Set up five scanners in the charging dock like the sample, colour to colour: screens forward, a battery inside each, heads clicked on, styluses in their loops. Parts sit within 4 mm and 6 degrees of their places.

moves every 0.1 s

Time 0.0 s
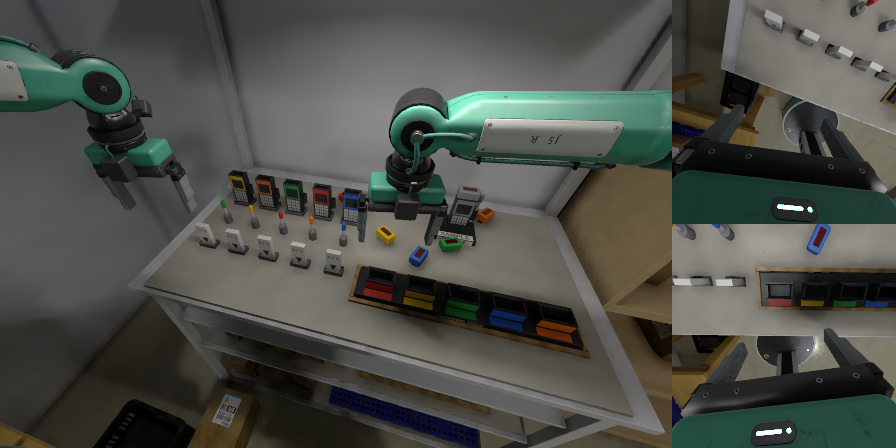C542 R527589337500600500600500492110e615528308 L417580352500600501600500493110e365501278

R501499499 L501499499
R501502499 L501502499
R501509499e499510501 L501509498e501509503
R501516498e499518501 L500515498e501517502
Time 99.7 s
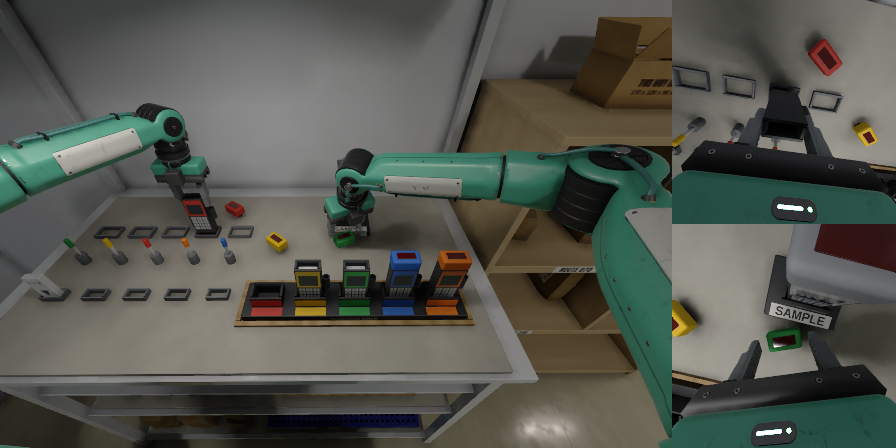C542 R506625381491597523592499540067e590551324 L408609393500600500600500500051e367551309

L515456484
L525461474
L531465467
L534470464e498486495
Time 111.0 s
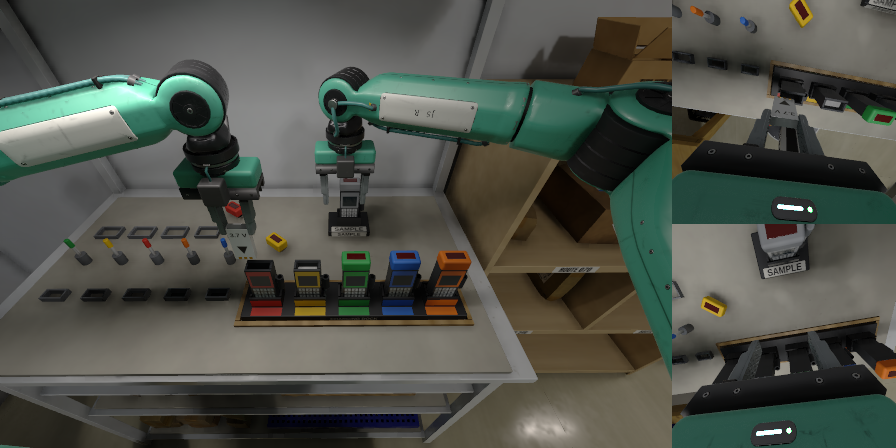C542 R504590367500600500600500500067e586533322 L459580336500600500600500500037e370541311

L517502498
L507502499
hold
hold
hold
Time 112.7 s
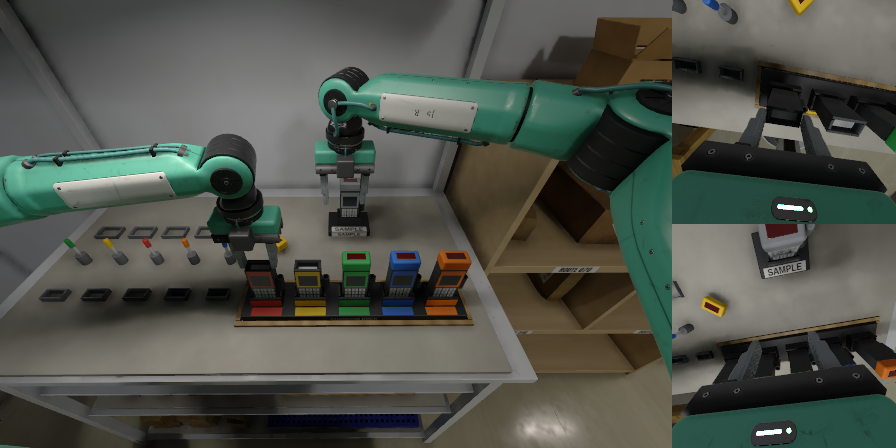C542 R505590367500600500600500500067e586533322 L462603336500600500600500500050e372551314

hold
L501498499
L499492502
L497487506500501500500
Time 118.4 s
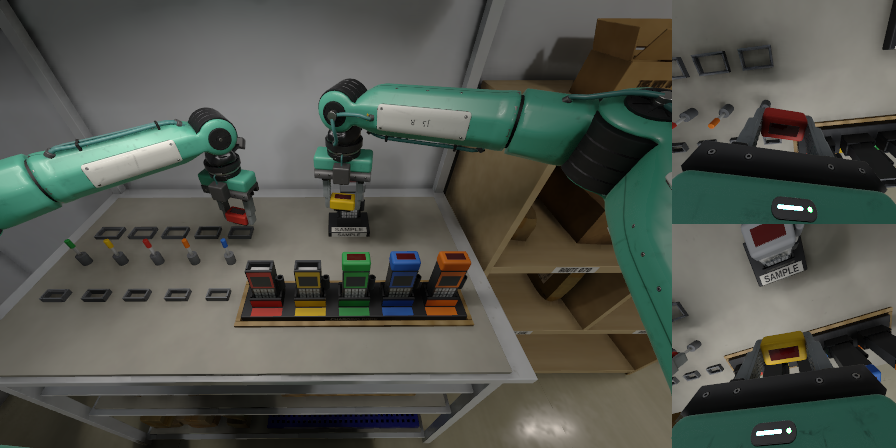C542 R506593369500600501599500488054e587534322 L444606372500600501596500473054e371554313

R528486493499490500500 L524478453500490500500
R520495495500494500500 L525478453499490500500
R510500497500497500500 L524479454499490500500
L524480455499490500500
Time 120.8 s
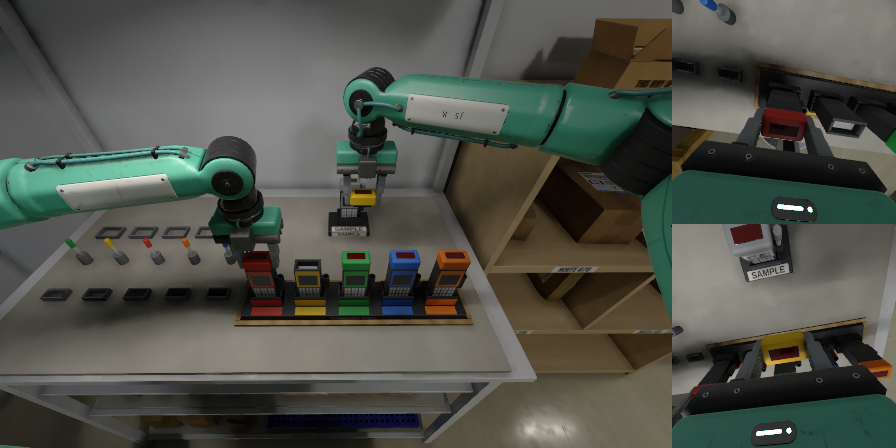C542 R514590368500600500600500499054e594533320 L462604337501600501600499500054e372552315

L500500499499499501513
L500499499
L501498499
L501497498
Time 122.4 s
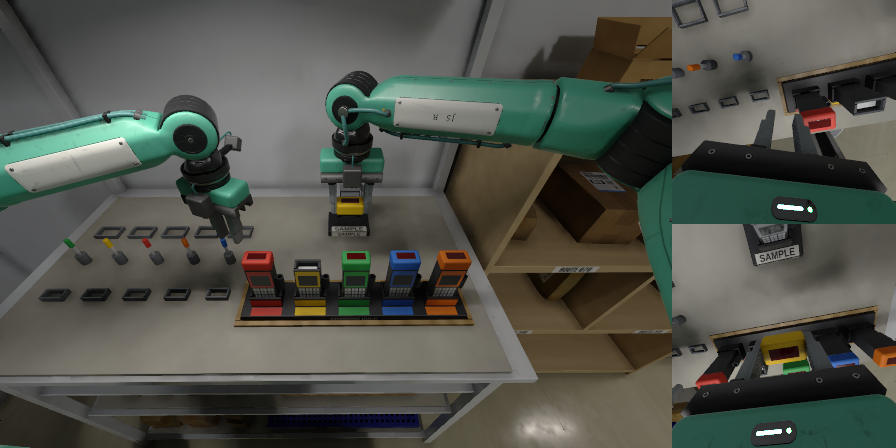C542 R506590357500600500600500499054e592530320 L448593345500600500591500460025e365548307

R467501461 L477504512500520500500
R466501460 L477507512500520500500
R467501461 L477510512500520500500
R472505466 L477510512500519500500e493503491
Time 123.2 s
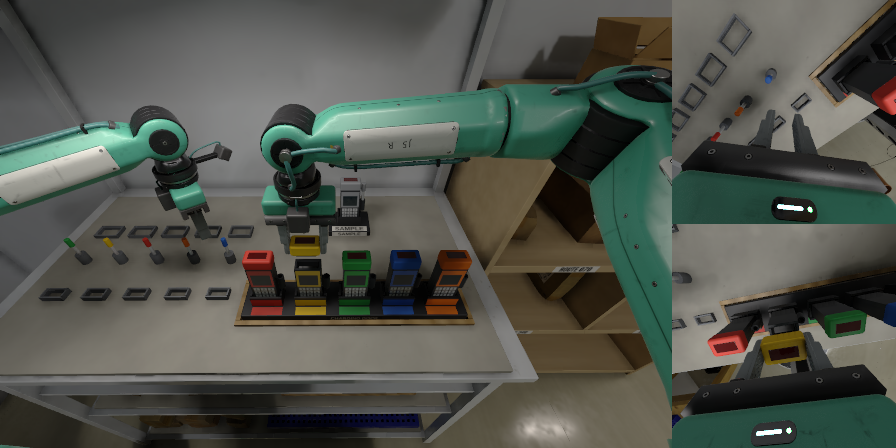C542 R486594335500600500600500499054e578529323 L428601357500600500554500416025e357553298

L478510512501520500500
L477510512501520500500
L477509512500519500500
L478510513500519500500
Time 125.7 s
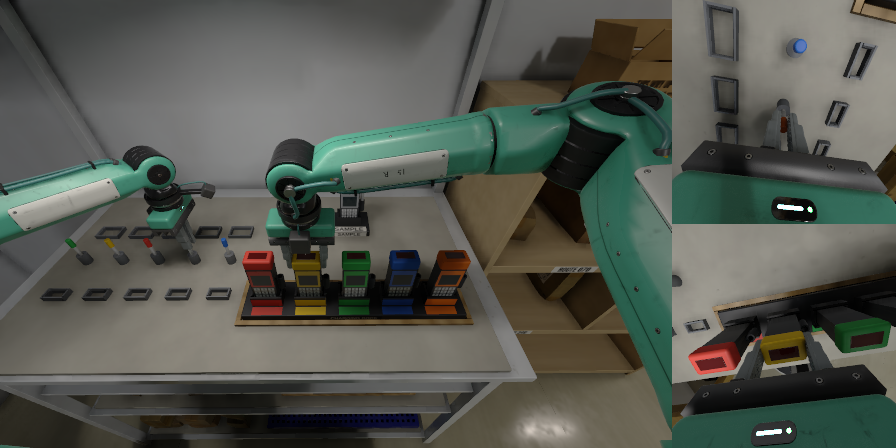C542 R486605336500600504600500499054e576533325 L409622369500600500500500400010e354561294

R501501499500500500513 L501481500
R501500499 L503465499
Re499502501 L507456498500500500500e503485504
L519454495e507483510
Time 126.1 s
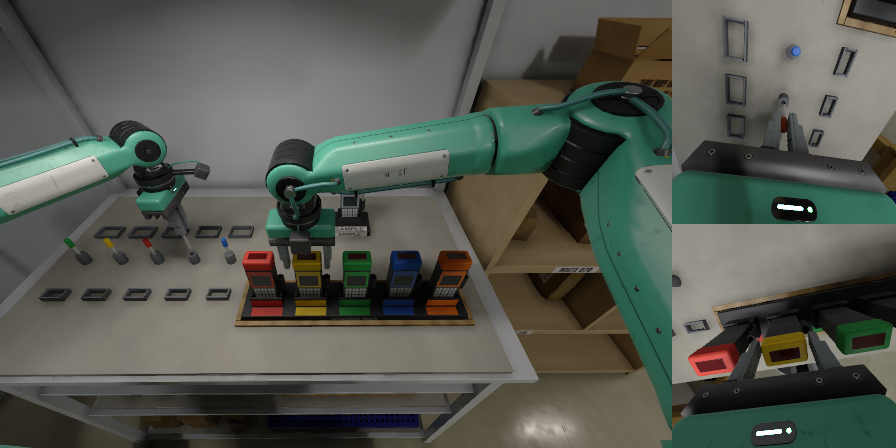C542 R486605335501600504600500499067e577534324 L411608368501600500500500400010e354557293

R502497498 L533459493
R502491499 L544466491
R502483499 L550471490
R504474498 L553479489
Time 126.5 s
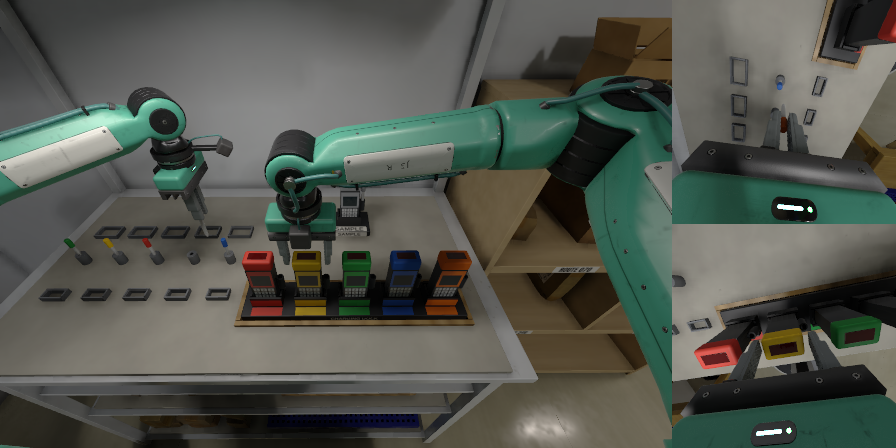C542 R486600335500600504600500499067e577532324 L429594364500600500500500400010e359552301

R510468496e509483493 L555484489e525490529
R524474494e523485491 L557487488e528489529
R540484491499500500513e537492489 L558486488e531490529
R551493488 L558487488e535492530
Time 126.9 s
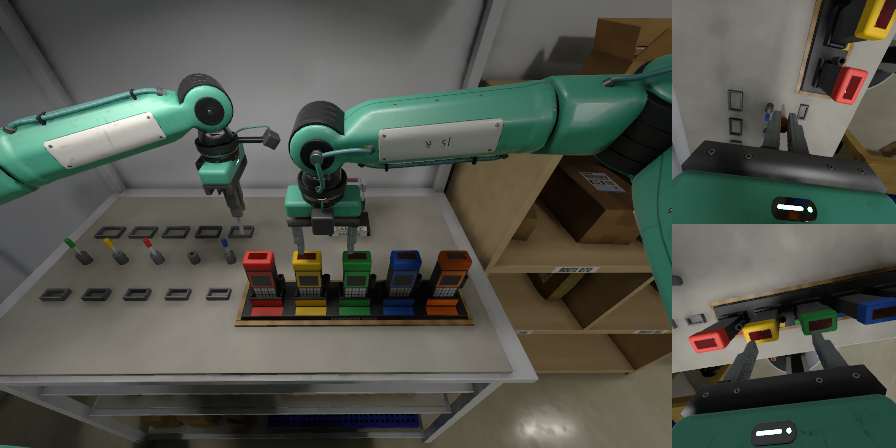C542 R498591333500600504600500499080e587526320 L453589359500600500501500400010e371548313

R555496488 L557488488e536491528
R556498488 L556488488e539491527
R557498487 L556488488e542490526
R558497487499500500500 L557487488
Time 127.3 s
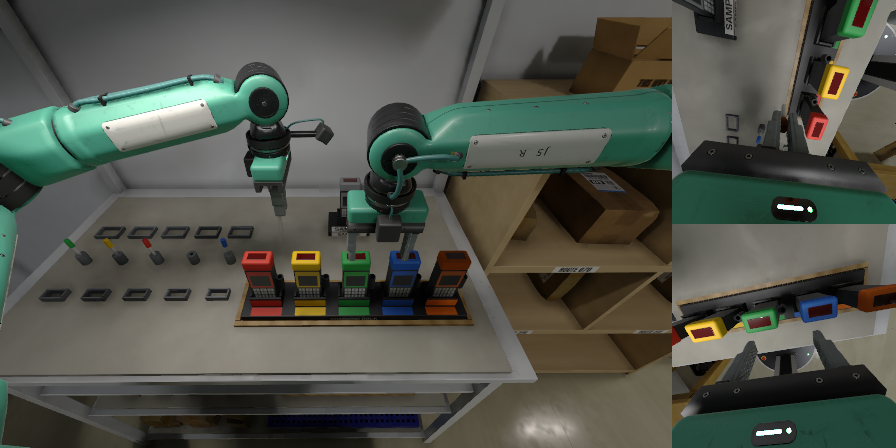C542 R521590328500600504600500499080e609527311 L476584355500600500500500400010e387543324

R558497487 L557487488
R556497487499500499500 L556488489
R555497487e546509462 L556488489e550489517
R555497488499500499500e544509458 L555488488e550487513
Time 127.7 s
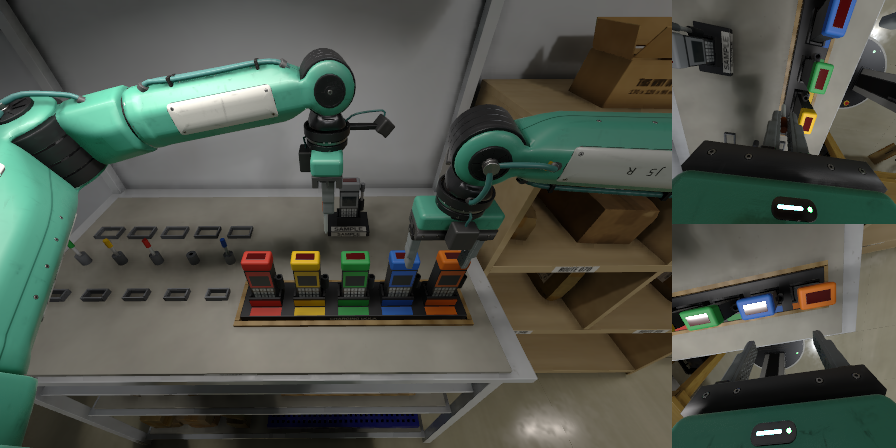C542 R545589322500600503600500499080e630530295 L500579350500600500500500400010e407539332

R556497487e543512454 L555488488
R555498487e539515453 L555488488
R555497487499500500500e536517450 L555489489
R555497487e531518449 L555492488
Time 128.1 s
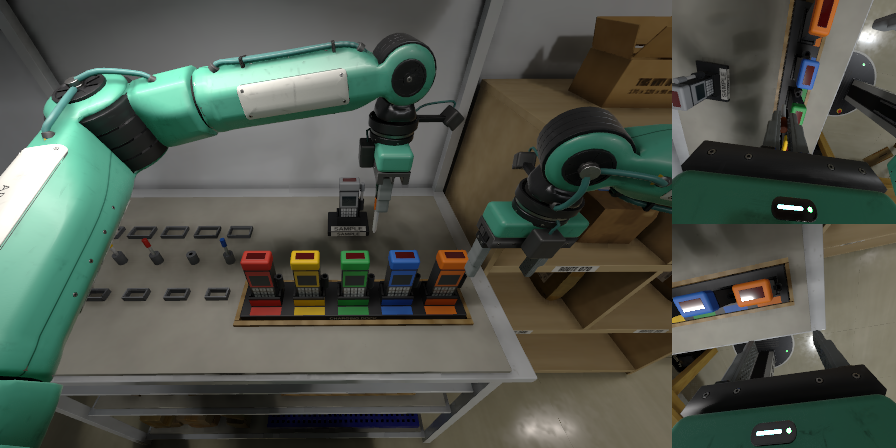C542 R568588317499600502600501499080e647536274 L523575346500600499501499400010e429534335

R555497487e528519447 L555494488
R555497487499500499500e523520449 L555496488
R555497487e518520450 L555497489
R554497487 L555498489
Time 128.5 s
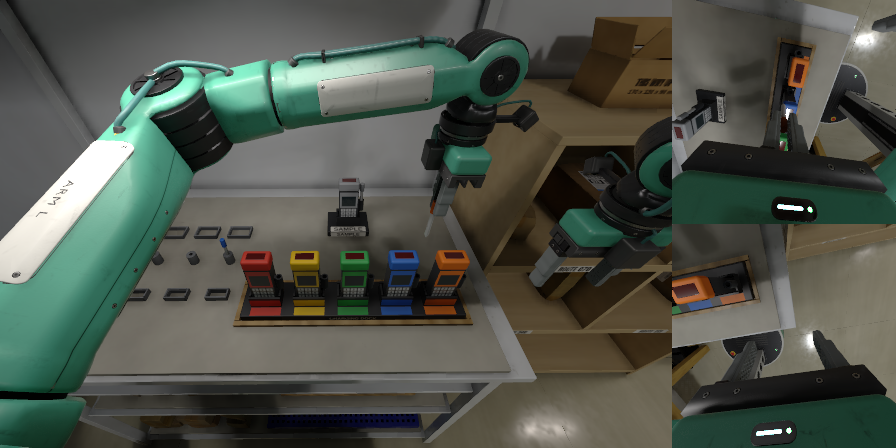C542 R592588312499600501600501500080e658545251 L547574341500600499501499400010e452531334

R553497487 L554499488
R548499489 L547502489
R540502491499500499500 L538506492
R526505494 L523510496
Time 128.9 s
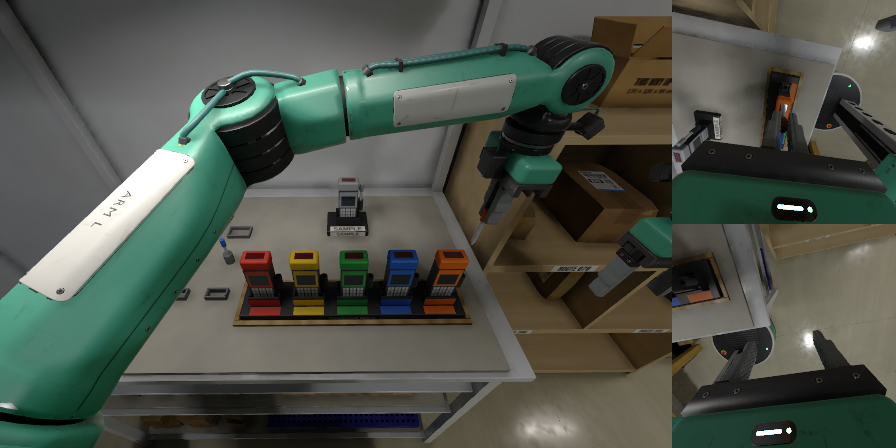C542 R611588308500600500600501500080e660553234 L566575337500600500500500400010e472533329

R514505497 L510512498e513505496
R505503498 L502508499
hold
L499499498
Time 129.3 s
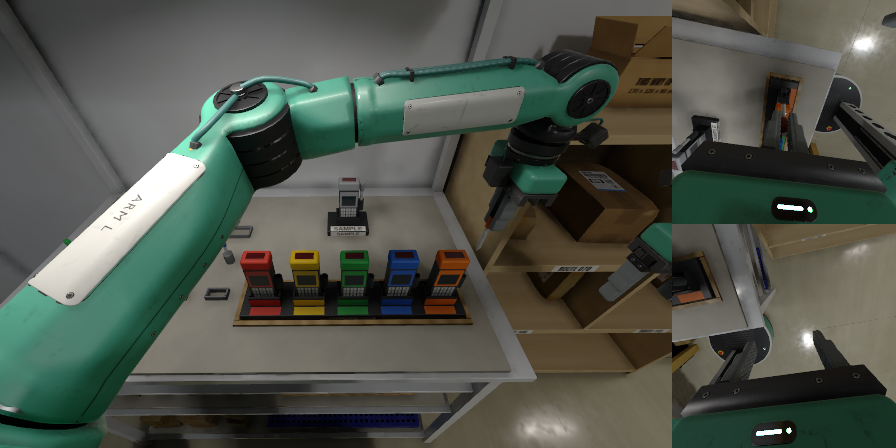C542 R613590308500600500600500500080e661554230 L568578337500600500500500400010e475534328

hold
hold
hold
R498499499 L497499499
R496499499 L496499499
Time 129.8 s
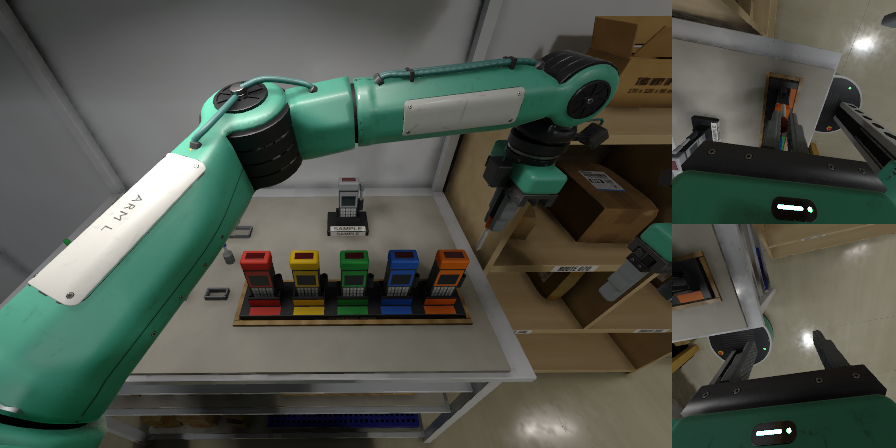C542 R613590308500600500600500500080e661554230 L567578337500600500500500400010e475534328

hold
hold
hold
L498505498
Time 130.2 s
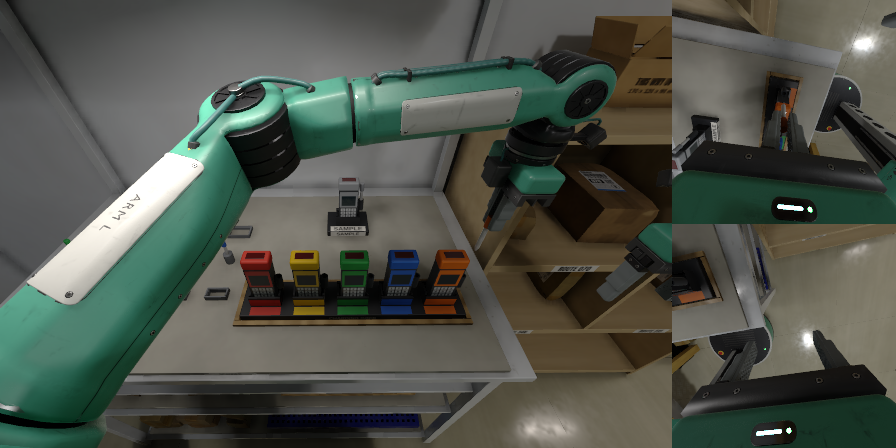C542 R613590308500600500600500500080e661554231 L567578337500600500500500400010e474534328

L498513498501500501500
L498524498501500502500
L498532498500500502500
L498533498500500501500
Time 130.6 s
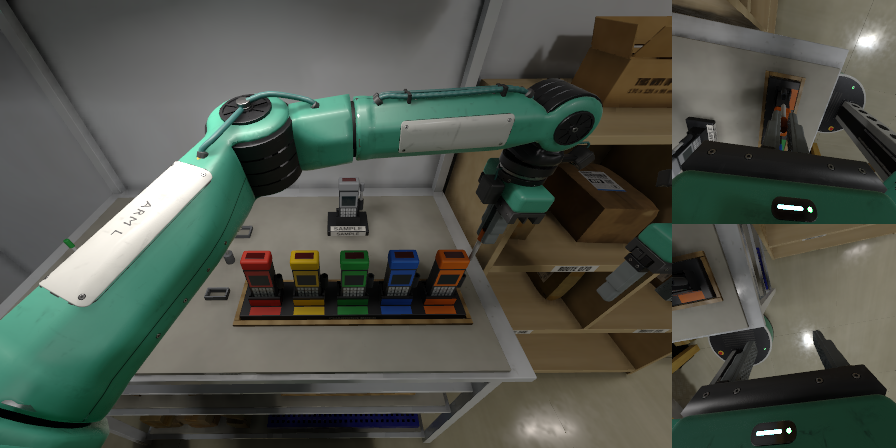C542 R613590308500600500600500500080e661554231 L567588337498600500500500400010e475539329

R499499500 L498527498e503512502
L498521499
L499516499
L499518499
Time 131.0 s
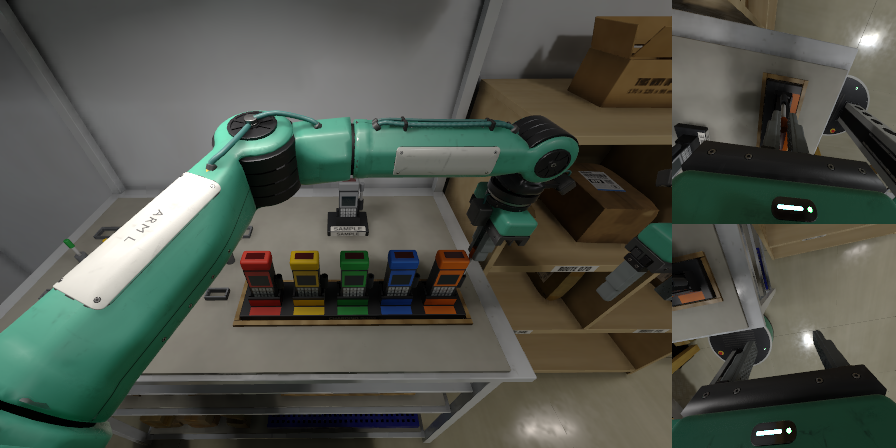C542 R613590308500600500600500500080e661554231 L567598337498600500501500400010e475543330

L499519498
L499515499
L498509499500500500514
L498504499
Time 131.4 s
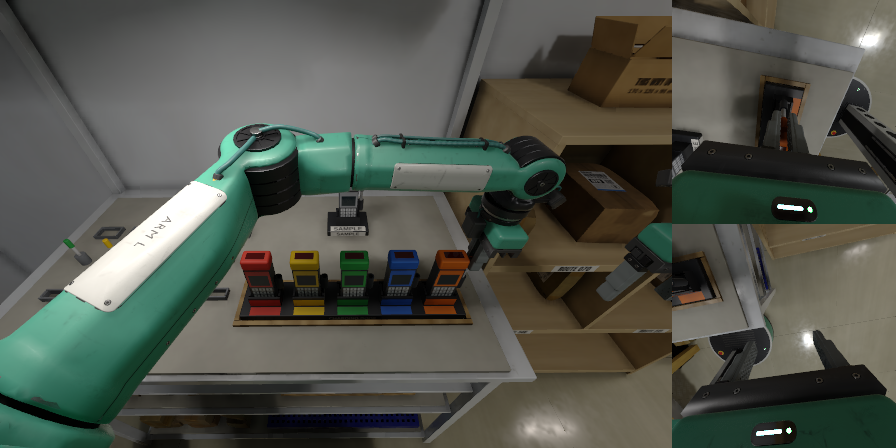C542 R613590308500600500600500500080e661554231 L567605336498600500501500400014e475547331

hold
L499499499
L499497499
L499491499
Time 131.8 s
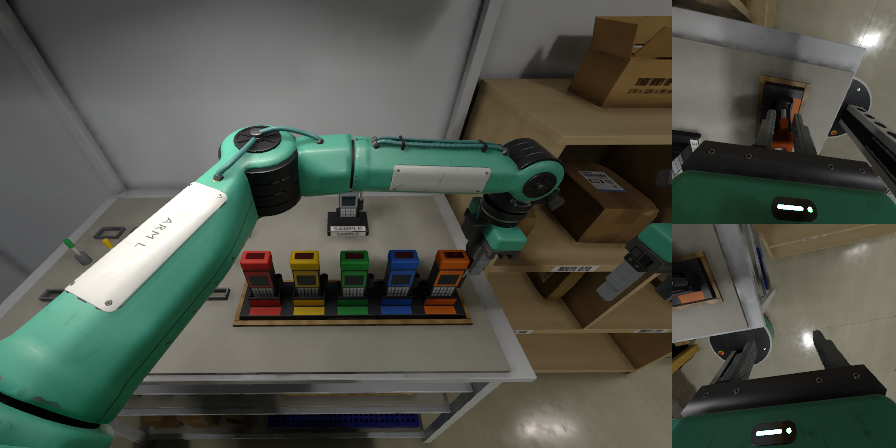C542 R613590308500600500600500500080e661554231 L567605336498600500501500400024e475547331

L499483499
L496473500
L492467500e496482499
L480473503e484485504
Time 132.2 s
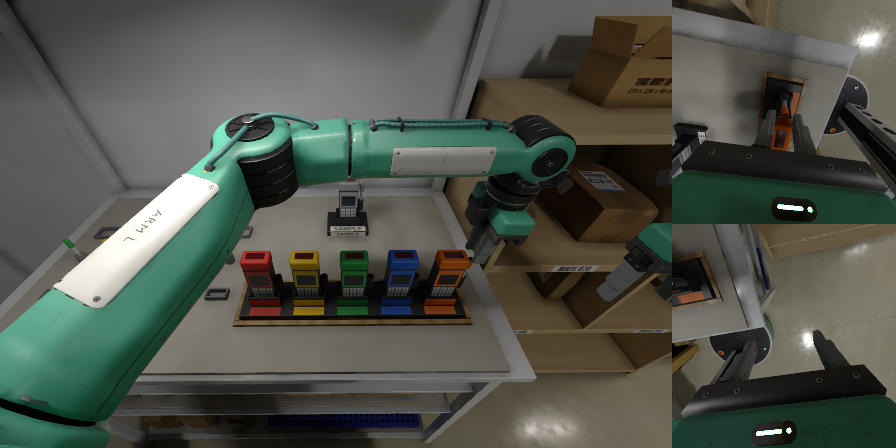C542 R613590308500600500600500500080e661554231 L565595337498600500501500400024e473542330

L467484506e470492509
L453494510e458496512
L446499512e451500512
L443501512e447501510
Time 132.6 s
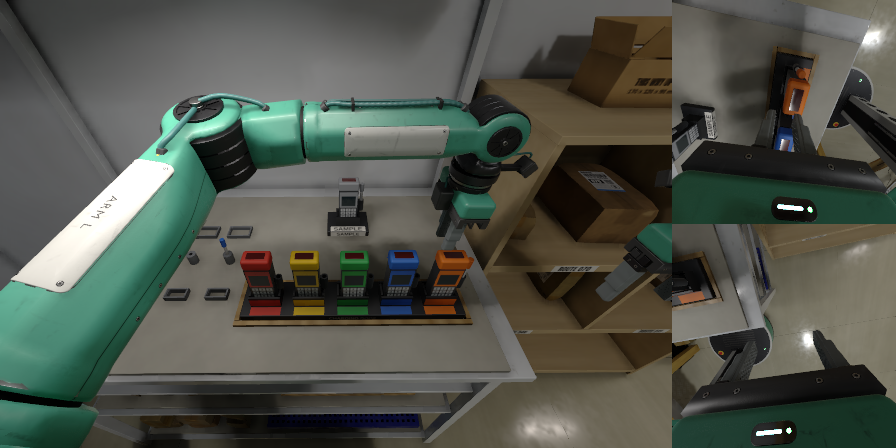C542 R613590308500600500600500500080e661554231 L548592341498600501501501400024e456540335

L443502511
L444502511500500500500
L443502512
L444501512e450504498
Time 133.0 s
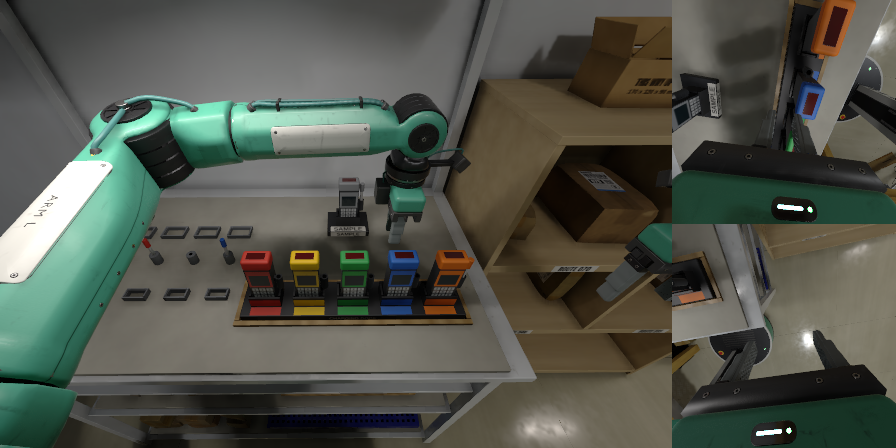C542 R613590308500600500600500500080e661554231 L525593346499600501501501400024e432541337

L444502511e450503495
L444504511e450504492
L444507511500500500500e451508490
L444509512e450509487
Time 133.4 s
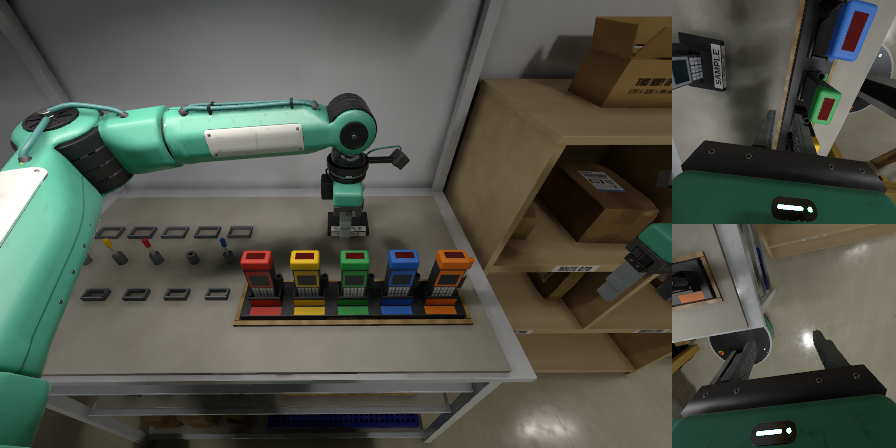C542 R613590308500600500600500500080e661554231 L501595352499600501501501400024e410543334

L445510512e453509485
L444511512500500500500e456509483
L446511511e457510481
L446511511e461509480
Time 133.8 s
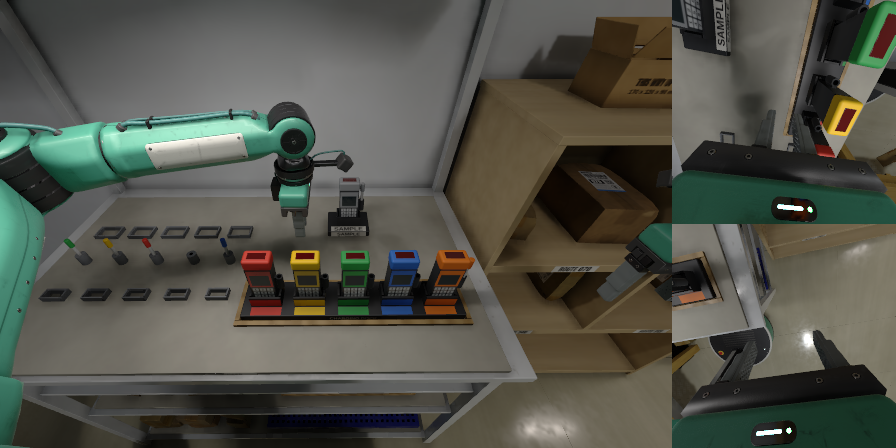C542 R613590308500600500600500500080e661554230 L479600357500600501500501400024e391547327

L444512511500500500500e461508477
L445511511
L445511512
L445511512500500500500
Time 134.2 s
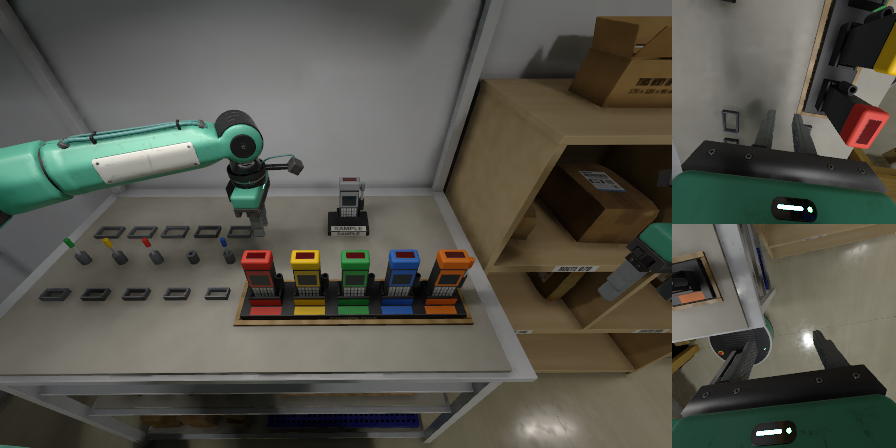C542 R613590308500600500600500500080e661554230 L455604363500600501500501400024e374550317

L447512511
L452512510e478504479
L461513508500500500500
L474512505
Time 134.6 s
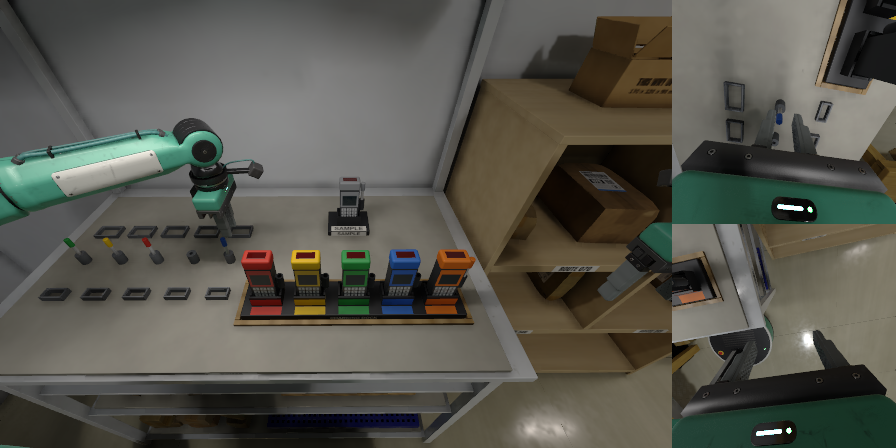C542 R613589308500600500600500500080e662554231 L436610368500600500500500400024e364553308

L485510503
L494505501
hold
hold
hold
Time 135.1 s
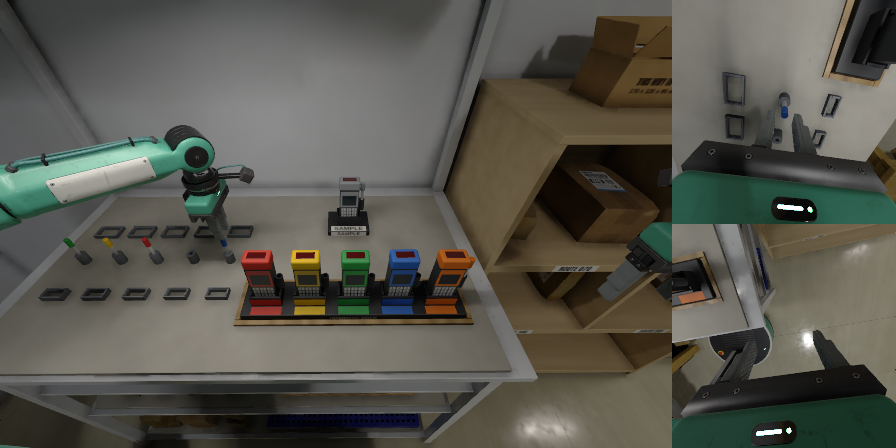C542 R613589308500600500600500500080e661554231 L432613369500600500500500400024e363554306

hold
hold
L501499499
hold
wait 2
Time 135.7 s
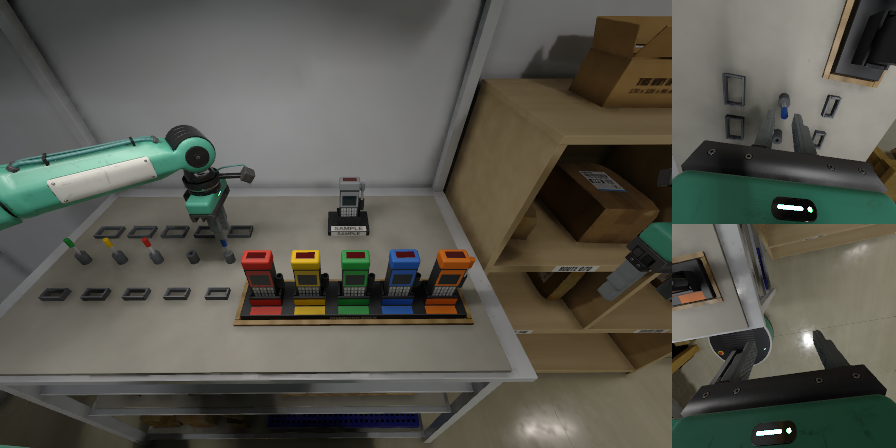C542 R613589308500600500600500500080e661554231 L432613369500600500500500400024e363554306

L499505499
L499512498
L499518498
L499519499
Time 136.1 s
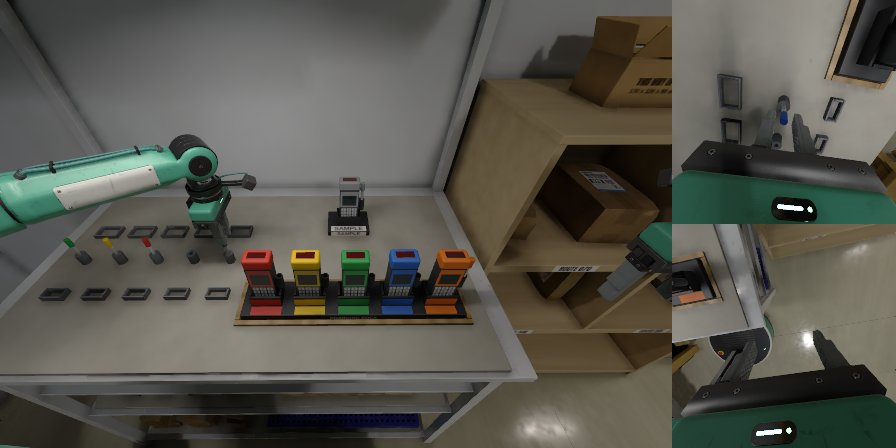C542 R613589308500600500600500500080e661554231 L432618368500600500500500400024e363556306

L499516499500500499500
L499509499
L499504499
L500501499
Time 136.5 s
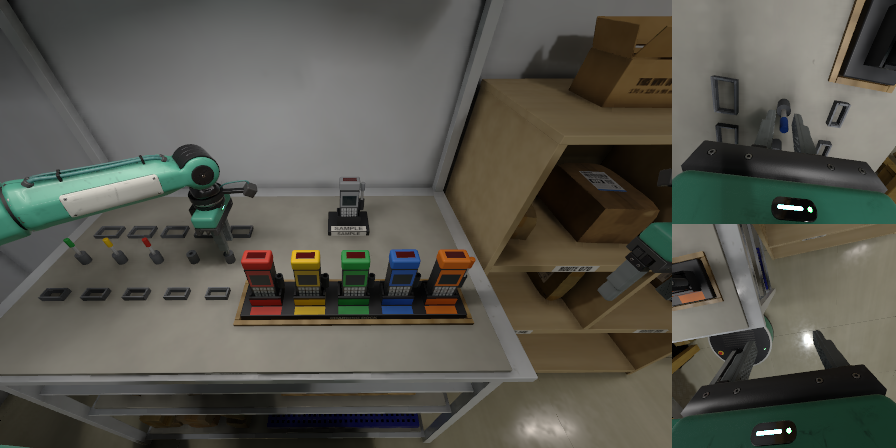C542 R613589308500600500600500500080e661554231 L432622368501600500500500400024e363558306

hold
L500499499500500500476
hold
hold
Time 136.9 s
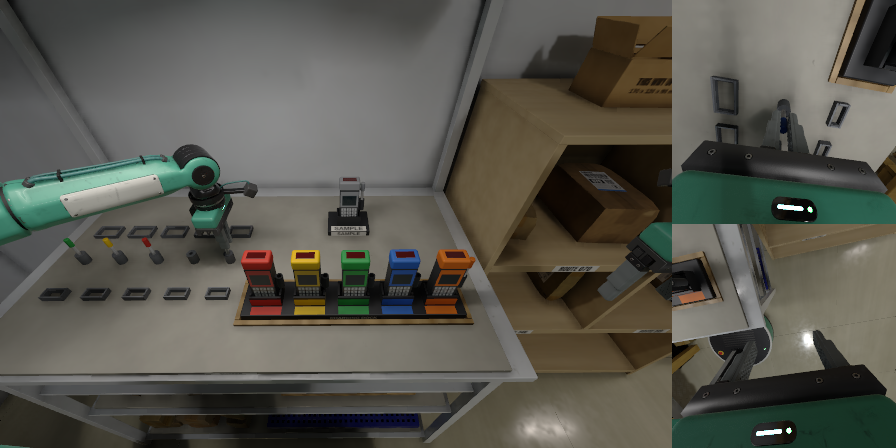C542 R613589308500600500600500500080e661554231 L432622368501600500500500400010e363558306

hold
L499498499
L499492499
L499484499
L500471499
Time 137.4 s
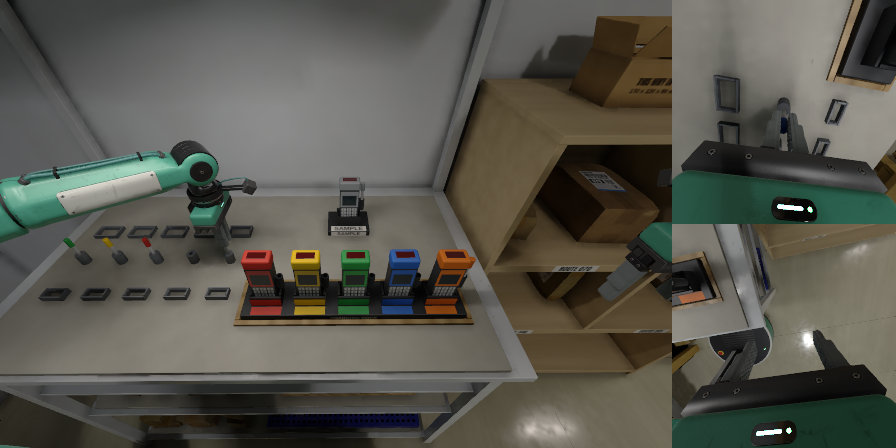C542 R613589308500600500600500500080e661554231 L432619368501600500500500400010e362557306

L503462498e502485502
L513461495e506482506
L526466492
L538473489
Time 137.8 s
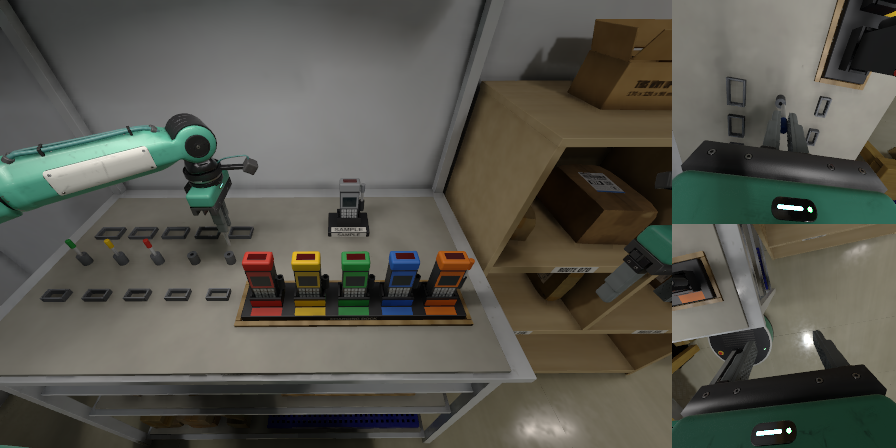C542 R614590308500600500600500500080e662555231 L437605367501600500500500400010e365552308

L547477487
L549480486
L551479485500500500500e532486525
L550479485e532485523
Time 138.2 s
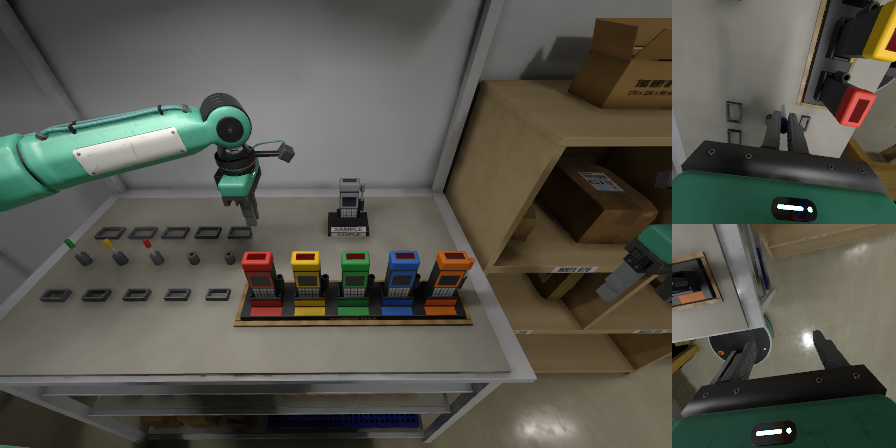C542 R613590308500600500600500500080e661554230 L458596361500600500500500400010e376547317

L549480485e534486522
L549480485e538487522
L549480485e538487520
L549480486e541487519
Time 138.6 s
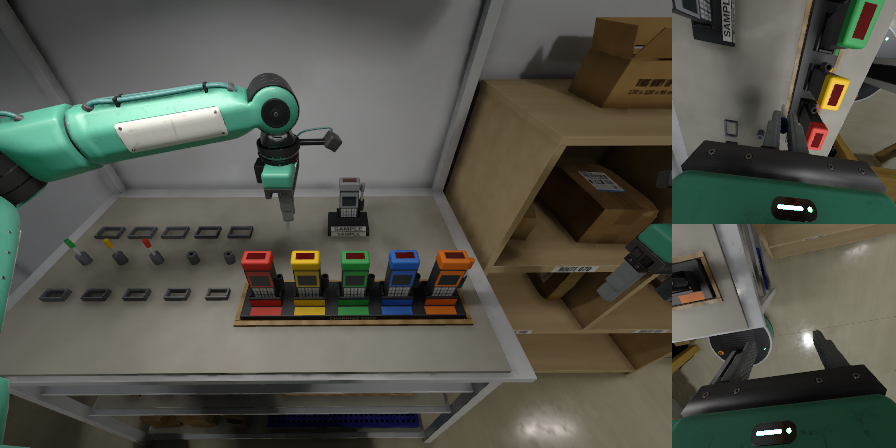C542 R613590308500600500600500500080e661554230 L479587355500600500500500400010e391541326

L550480485e543486517
L550479485e545485515
L548480485e545486512
L550481485e547486510
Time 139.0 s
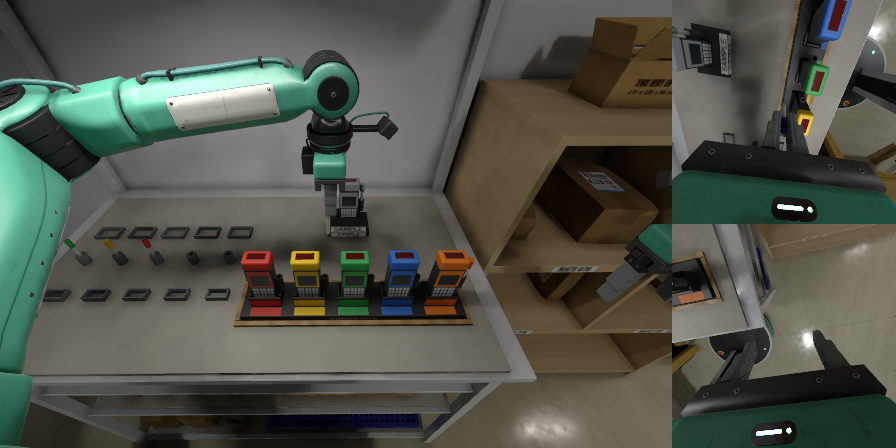C542 R613590308500600500600500500080e661554230 L500579349500600500500500400010e409534332

L550484485
L551488485
L551493485
L551496484e551495502
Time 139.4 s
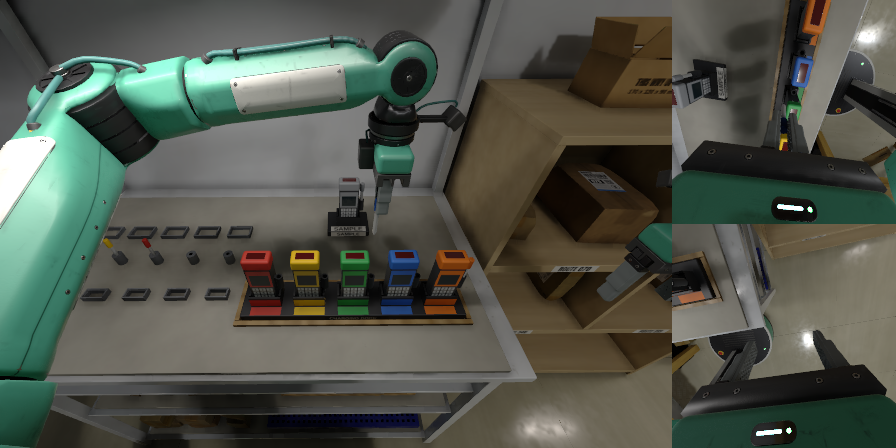C542 R613590308500600500600500500080e661554231 L522574343500600500500500400010e430530335

L549498485e550494499
L543503486
L534509489
L519511494
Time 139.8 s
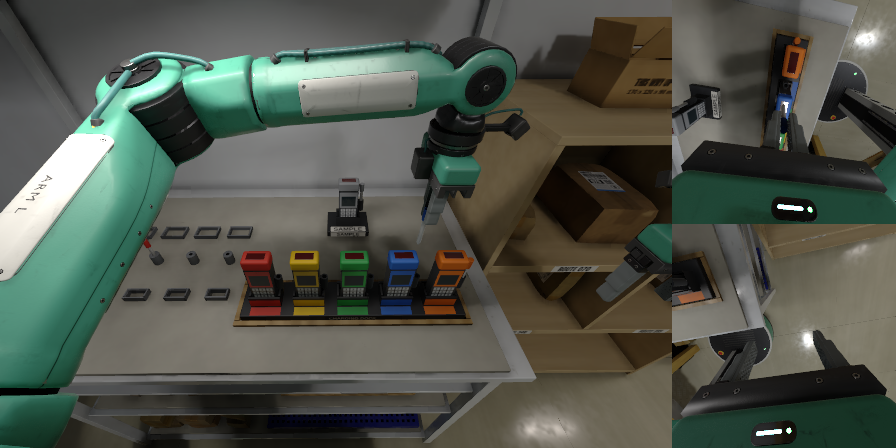C542 R613590308500600500600500500080e661554231 L541576337500600500500500400010e448529334

L508510497
L501506498
L499502499
hold
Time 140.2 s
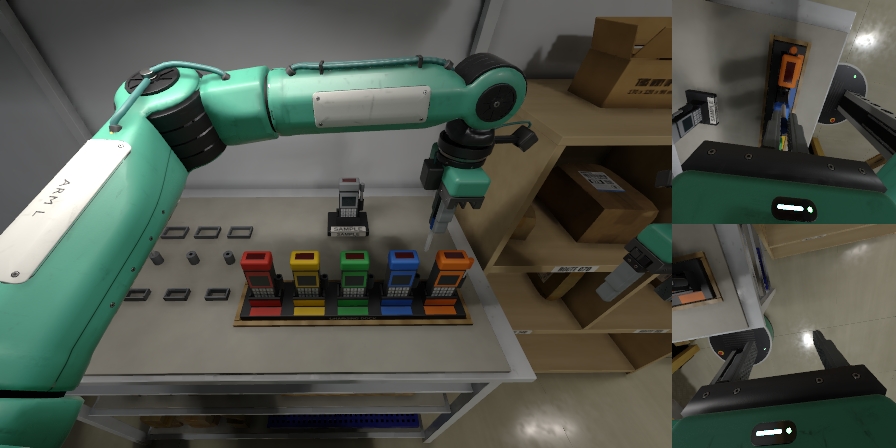C542 R613590308500600500600500500080e661554231 L543579337500600500500500400010e450531334

hold
hold
hold
L498499499
hold
L498499499
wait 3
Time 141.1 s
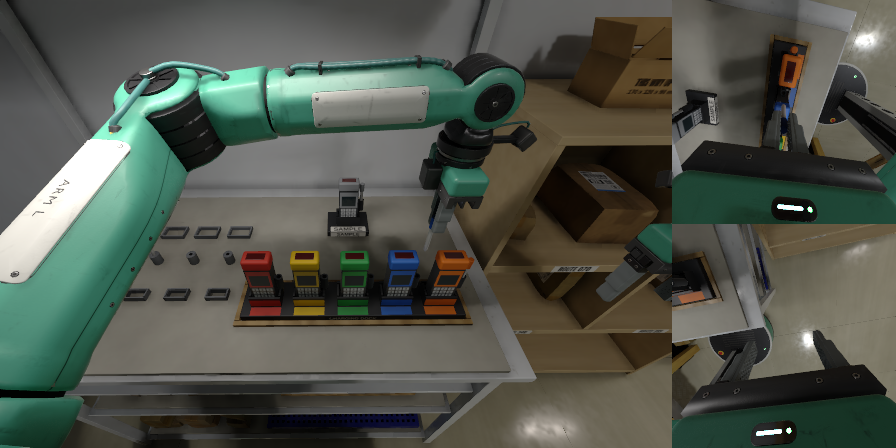C542 R613590308500600500600500500080e661554231 L543579337500600500500500400010e450531334

L498505498
L498513498
L498524499
L499531499e501514503
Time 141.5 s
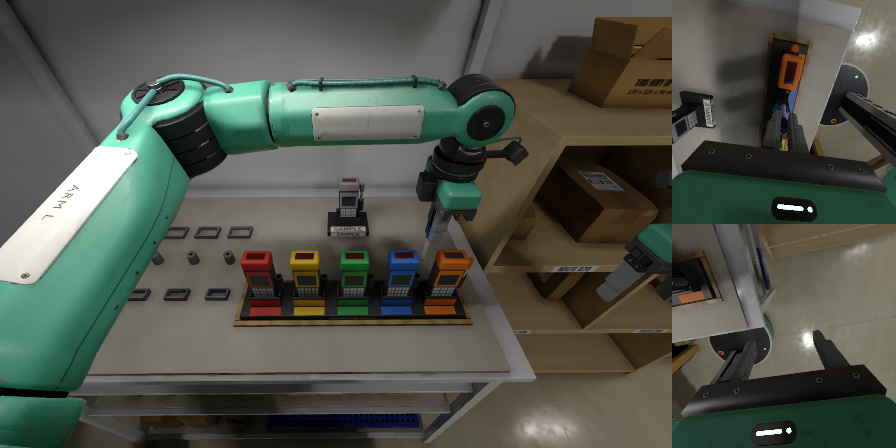C542 R613590308500600500600500500080e661554231 L543586337500600500500500400010e450534335

L499532499
L499527498
L499521498
L499517499
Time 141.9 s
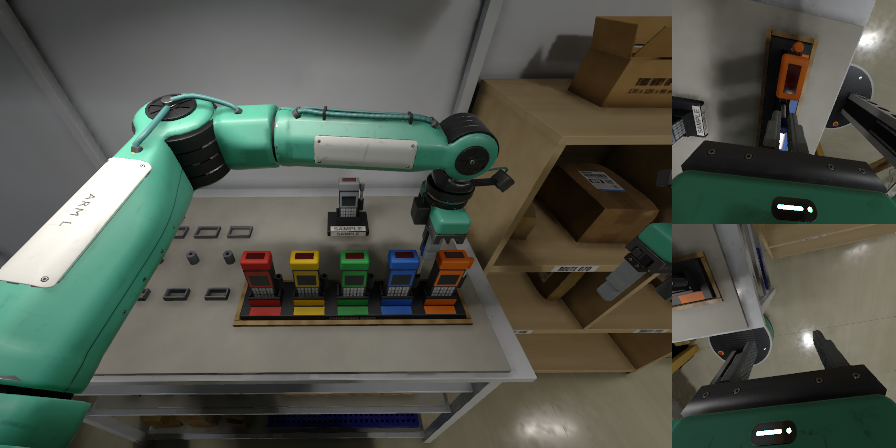C542 R613590308500600500600500500080e661554231 L543597337500600500500500400010e450540336

L499517499
L499519499
L499516499
L499510499501500500514
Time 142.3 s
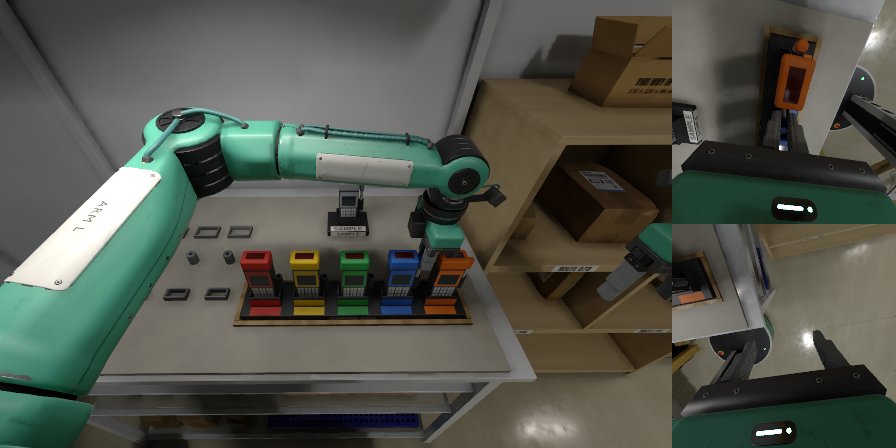C542 R613590308500600500600500500080e661554231 L543604337500600500500500400012e450544337

hold
hold
L498499499
L498498499
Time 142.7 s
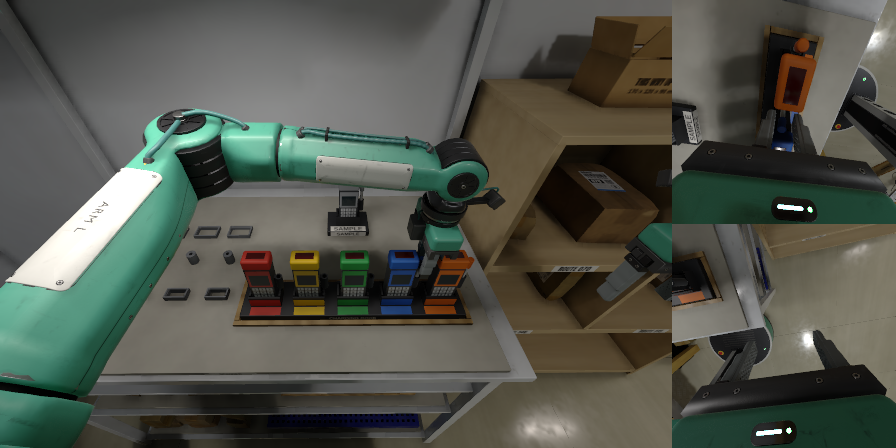C542 R613590308500600500600500500080e661554231 L543605337500600501500501400024e450544337

L499492499
L499484499e502489498
L497473499
L492466500
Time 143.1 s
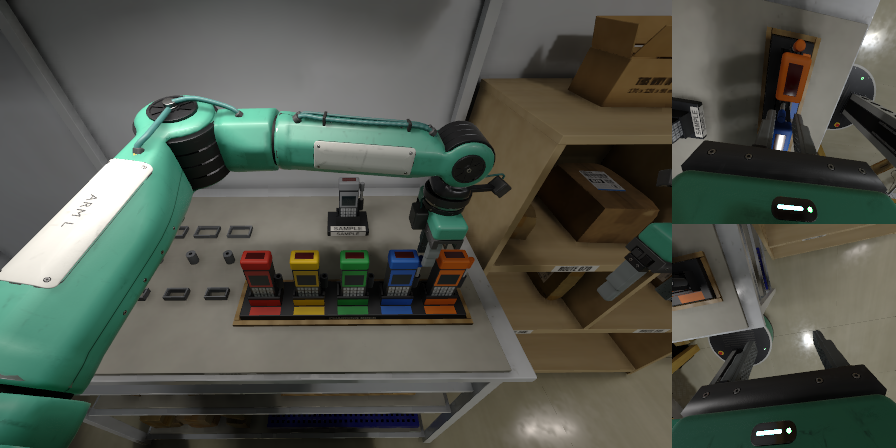C542 R613590308500600500600500500080e661554231 L542597337500600501500501400024e449540336

L480472502
L468484504
L455493506
L447498507e451501500
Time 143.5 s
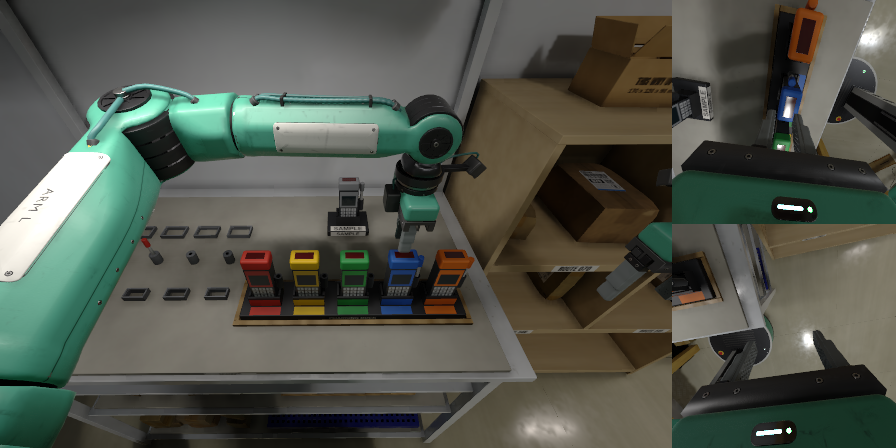C542 R613590308500600500600500500080e661554231 L528591339500600501500501400024e437537337

L443501507e447500497
L443501507e447502494
L443501507e449505491
L444501507e449505488
